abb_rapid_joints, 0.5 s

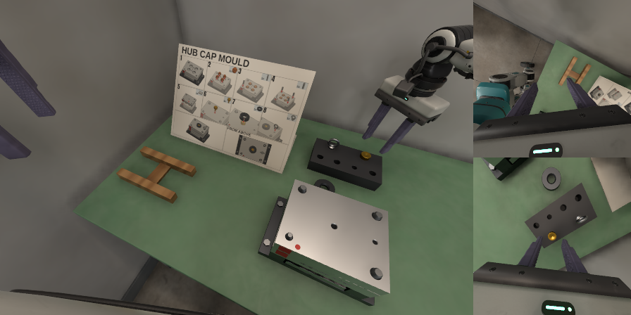R joints 96 38 -106 58 -79 82 -102, 593 -339 109, 0 0 -100, 86 51 0, 51. L joints 149 70 -117 117 120 -107 -27, 330 329 330, 0 0 -100, 96 28 0, 77. Torso joints 363. Base. Head 7 50. Camera 146 9 527, 63 7 -77, 12 -99 0
T_ROB_R: MoveAbsJ [95.6,38.0,-106.0,58.2,-79.5,81.9,-102.1], vmax, fine, tool0;
T_ROB_R: g_MoveTo 50.6;
T_ROB_L: MoveAbsJ [148.5,69.7,-116.5,116.6,120.2,-107.1,-26.9], vmax, fine, tool0;
T_ROB_L: g_MoveTo 76.6;
Set_torso [363.2];
Set_base [0.0,0.0,0.0];
Set_head [6.6,50.5];

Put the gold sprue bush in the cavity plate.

T_ROB_R: MoveAbsJ [92.4,37.5,-106.2,57.5,-80.2,78.8,-102.2], vmax, fine, tool0;
T_ROB_L: MoveAbsJ [148.4,69.5,-116.6,116.5,120.1,-107.0,-26.9], vmax, fine, tool0;
Set_base [0.1,0.0,0.0];
Set_head [6.5,50.5];
